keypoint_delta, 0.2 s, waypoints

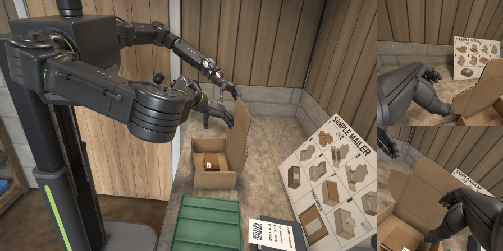R 111 399 733, 18 97 19, 98 -19 5, 70, tips 13 -2 105, 18 80 105, 3 81 105, -10 81 102, -23 82 89. L 192 398 964, -1 67 -75, -100 0 1, 60, tips 13 -3 105, 17 -75 106, 4 -75 105, -10 -76 102, -23 -77 91. Base. Camera 1440, 1 48 88, 100 -2 0

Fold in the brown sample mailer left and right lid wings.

R499445470521498530525476529t500500500i500500500m500500500r500500500l500500500 L500500500496500501505500501t500499500i500500500m500500500r500500500l500500500 B500500500
